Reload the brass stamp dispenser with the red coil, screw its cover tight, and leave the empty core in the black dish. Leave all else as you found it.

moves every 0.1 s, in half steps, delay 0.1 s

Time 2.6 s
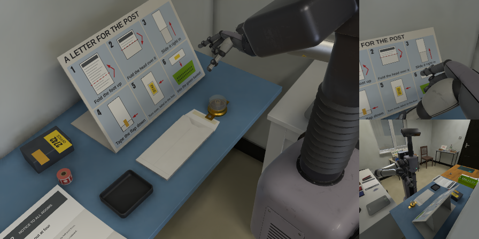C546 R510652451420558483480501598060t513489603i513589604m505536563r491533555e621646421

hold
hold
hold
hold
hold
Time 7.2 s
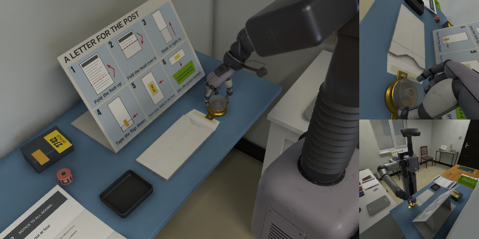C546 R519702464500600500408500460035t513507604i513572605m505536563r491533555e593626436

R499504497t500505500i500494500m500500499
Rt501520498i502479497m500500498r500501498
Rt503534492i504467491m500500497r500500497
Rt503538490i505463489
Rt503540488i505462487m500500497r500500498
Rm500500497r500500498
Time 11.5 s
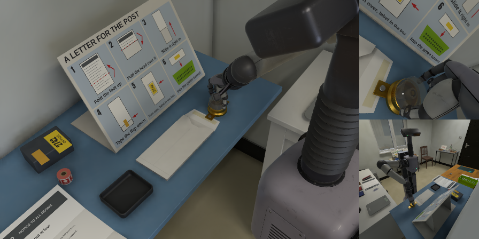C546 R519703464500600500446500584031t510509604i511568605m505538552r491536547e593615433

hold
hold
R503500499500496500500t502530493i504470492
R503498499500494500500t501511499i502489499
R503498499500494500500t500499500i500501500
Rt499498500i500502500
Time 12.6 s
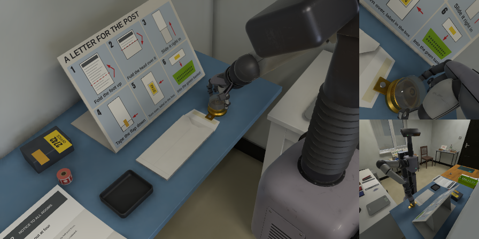C546 R520703464500600500441500581040t510503604i512575605m505538553r491536547e594615433

Rt501501501m500500506r500499505
R497498497r500500504
Rm500500503
Rm500500502
hold
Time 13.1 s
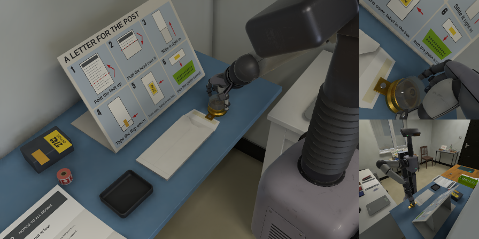C546 R519702464500600500441500581044t512501605i512577605m505537561r491534555e593615433

R499498497
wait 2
R499500497500516500500
R499500497500536500500
R499500497500564500500
R498500499500586500500
R498500499500612500500e416498517
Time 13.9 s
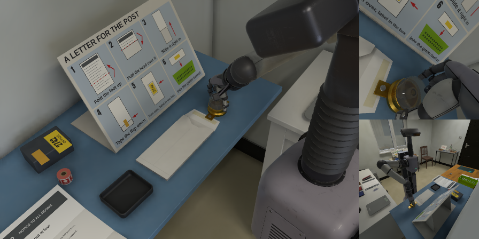C546 R519703463500600500455500589043t512501605i512577605m505537562r491534555e591615434

R498498499502630501500
R497498497502642501500
R498498495503646499500
R498498495501648498500
R498498495500648500500
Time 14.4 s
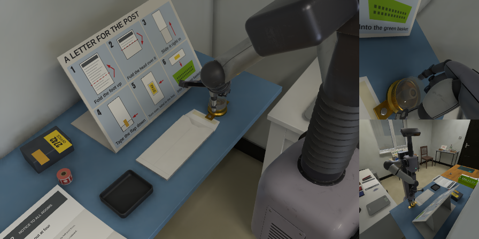C546 R519703464500600500542500591043t512501605i512577605m505537562r491534555e571615436

R498500495500648500500
R499500496500646500500
R499498496500646500500
R499498496500646500500
R499498496500648500500
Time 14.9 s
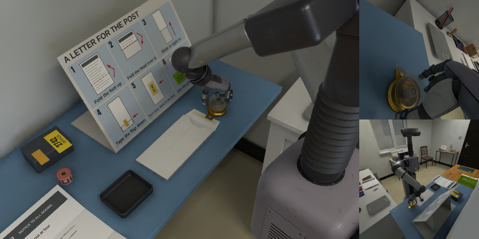C546 R519703464500600500600500507043t512501605i512577605m505537562r491534555e555623436

R499498496500648500500
R499498497500648500500
R501498498500648500500
R501498498500648500500
R501496498500648500500
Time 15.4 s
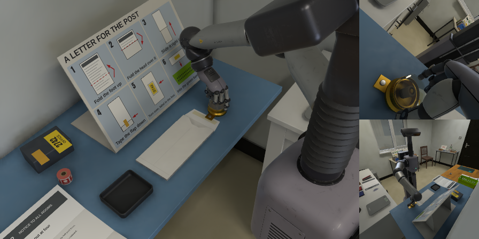C546 R519703463500600501555500417043t512501605i512577605m505537562r491534555e556632438

R501498498500648500500e610502513
R501496498499648502500
R501496498499648502500
R501496498499644502500
R499496496499628502500
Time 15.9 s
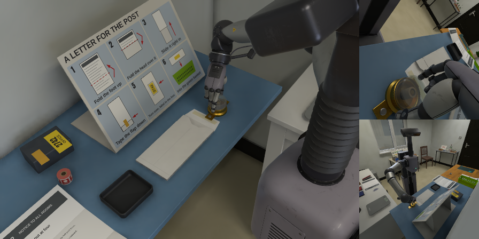C546 R519703464501600501454501411043t512501605i512577605m505537562r491534555e577632440

R499496496499604502500
R498496495499566504500
R497498497499534502500
hold
hold
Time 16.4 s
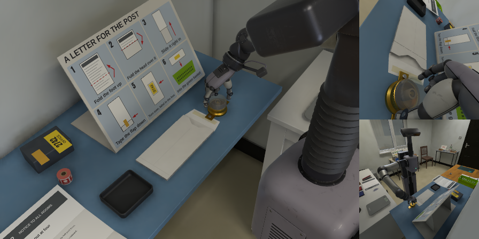C546 R519702463500600499409500459043t512501605i512577605m505537562r491534555e594629436

hold
hold
hold
R501498498
R503498499
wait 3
Rt500503500i500495500
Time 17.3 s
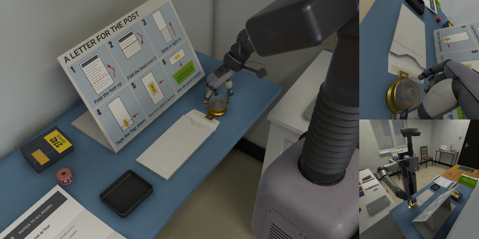C546 R519703463500600500408500460043t512501605i512577605m505537562r491534555e594629436

Rt500504500i500494500
Ri500494500
Rt500503500i500494500
Rt500503500i500494500
Rt500503500i500499500
R501498498502498501500t501500500
Rt501506500i501492500m500500499
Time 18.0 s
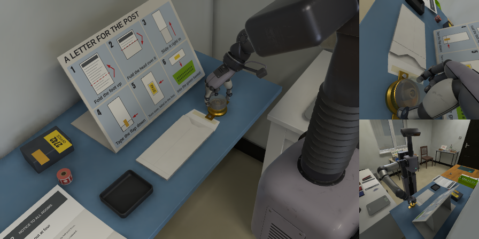C546 R519703463500600500408500460035t512506605i512571605m505537562r491534555e594629436

R499498497t501514499i502482498m500500497r500500498
R499498497500500500500t501522497i502476496
Rm500500497r500500497
Rt502523497i502477496m500500497
R501498498500494500500t502522497r500500498
R499498497500480500500m500500497r500500498
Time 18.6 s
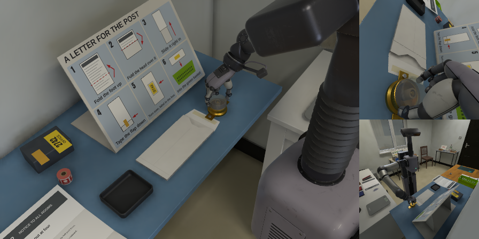C546 R519703463500600500409500460032t512508605i513569605m505537559r491534552e595629436

R499498497500458500500r500500498
R501498498501432498500
R499498497500404500500m500500498r500501498
R499498497500378500500
R499498497500362500500
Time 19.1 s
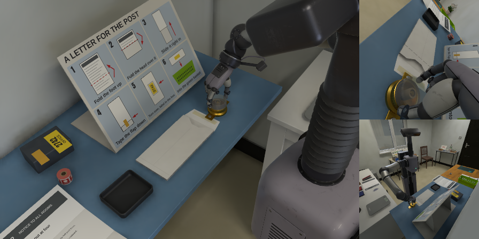C546 R519703463500600500427501432032t513508605i513569605m505537555r491534550e587630439

R499498497500356500500m500501498r500501498
R499498497500352500500
R499498497501352498500
R499498497501352498500
R499498497501352498500
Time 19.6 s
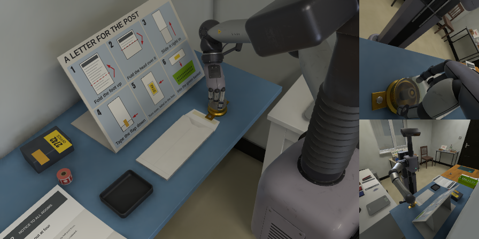C546 R519702464499600500519500402033t514508605i513569605m505538553r491536547e563634439

R499498497501352498500
R499498497501350498500t498522497r500501500
R499498497501350498500
R497498497502350501500
R497498497502350501500
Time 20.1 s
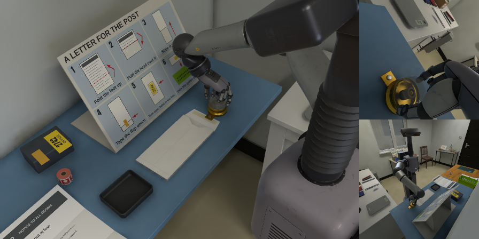C546 R520702464500600500597499478033t514508605i513569605m505538553r491536547e556627437

R497498497500350500500
R497498497500350500500
R497498497500350500500
R498498495499350502500
R499496496499350502500
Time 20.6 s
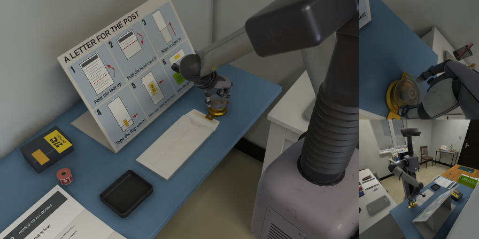C546 R519702464501600500575499567032t513508605i513569605m505538553r491537547e565619437

R499496496499352502500e625498492
R500494494500352500500
R500492494500362500500
R500492494500380500500
R499492496502414501500e574518483
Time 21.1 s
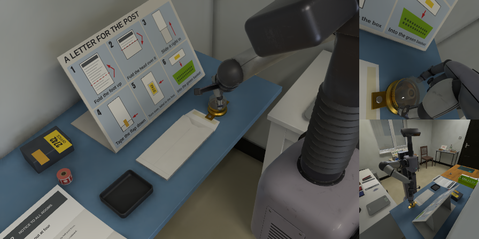C546 R519702464501600500471500596033t512508605i513569605m505538553r491537547e592618434

R499496496501450503500
hold
R498498499
hold
hold
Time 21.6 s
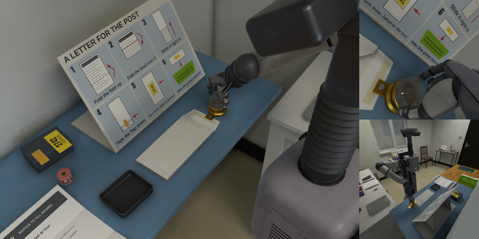C546 R519701463500600500443500582033t512508605i513569605m505538553r491537547e598620433

R502478501t503522497
R509462505501506498500
R528456522501528498500
R546464537498550499500
R560480548500570500500
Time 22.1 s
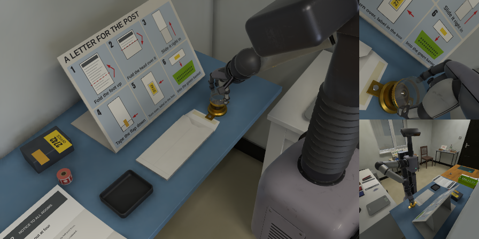C546 R521697465500600500447500585032t513508605i513568606m505538553r491537547e600619432

R563496551500578500500
R563508551501582498500
R560518548501582498500e477502511
R558528547501580498500
R555540544501574498500
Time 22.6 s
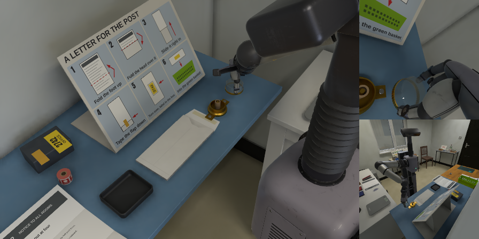C546 R533696475500600500498500600032t513508605i513568606m505538553r491537547e600619432

R545546537502556501500
R531548526502534501500
R519538513
R509528505
R502516501
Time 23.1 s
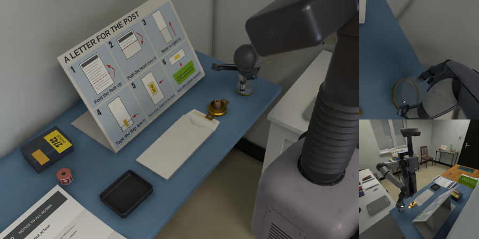C546 R542705483500600500534500594032t513508605i513568606m505538553r491537547e594621435

hold
hold
hold
R499500497500498500500t500517498i501483497
R499500497500494500500t500506500i500494500
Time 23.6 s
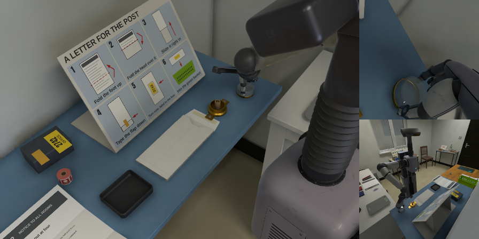C546 R542707483500600500534500594032t513508605i513568605m505538553r491537547e593622435

Rt500499500i500501500
Rt500498500i500502500
Rt500497500i501503500
Rt500496500i501503500
Rt499493500i500508500m500499504r500499503
Rt500496500i500506500m500500505r500498505
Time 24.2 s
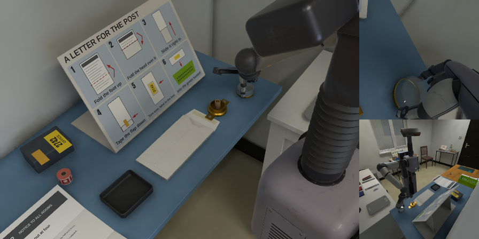C546 R542707483500600500532500595038t513505605i513572606m505538553r491537547e593622435

Rm500500506r500498505
R498488499i500501500m500500505r500498505
R498470499m500499504r500499504
R493456489502498507500t499500500m500499503
R486448472506498519500
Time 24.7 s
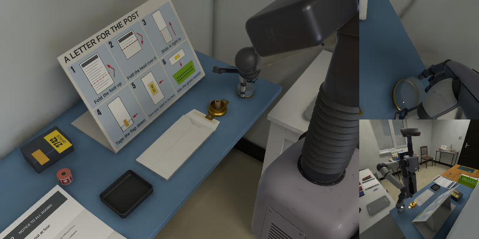C546 R542706483500600500532500595045t513500605i513578606m505537560r491534554e594621435

R478454454511498536500m500500501
R471466443516498552500
R468478438519496562500
R467486438521496569500
R466490440522496571500e598664426
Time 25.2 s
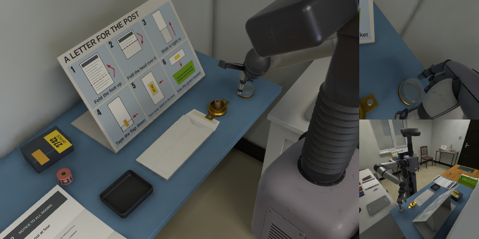C546 R537697474470595509530500595044t512500605i513578606m505536562r491534555e614634427

R465490443522496571500e577670412
R468488447521498562500e552640416
R470486452517498550500
R474490459510498533500
hold
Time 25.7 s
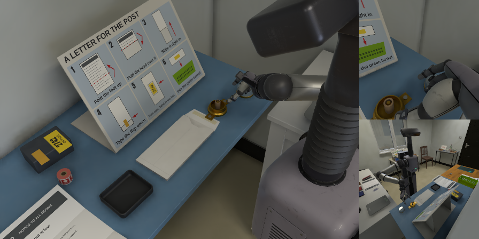C546 R529694464434573519528500596044t512500605i513578606m505536562r491534555e624658414

R491498489502500507500
hold
hold
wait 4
R497502501
hold
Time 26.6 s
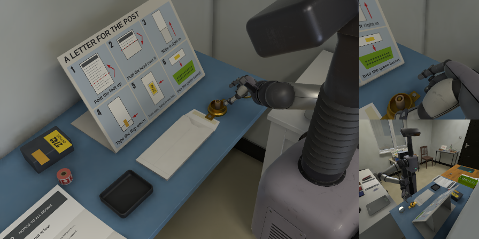C546 R527693461429567520527500596044t512500605i513578606m505536562r491534555e625661412

hold
hold
hold
R494504500t500504500i499496500
R489510501
R486514504i500496500
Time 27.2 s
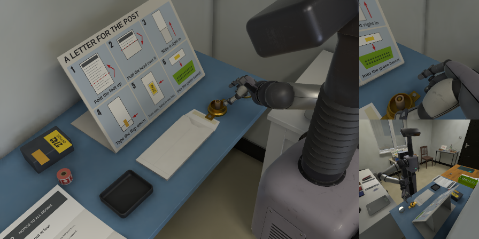C546 R527694461429567520527500596044t512501605i513578606m505536562r491534555e625661412

R484518503t500503500i500496500
R482520504t500503500
R480522504t500503500i500496500
R482522504t500503500i500496500
R482522504t500503500i500496500
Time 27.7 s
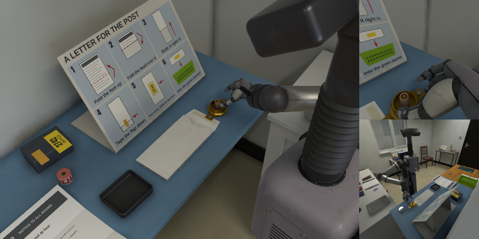C546 R524698462429567520527500596035t512506605i512572606m505536562r491534555e622661416

R484520503t500503500i500496500
R484520503t500503500i500495500
R487516502t500504500i500495500
R489514501t500504500i500495500e490528492
R494510500t500504500i500494500e494528487
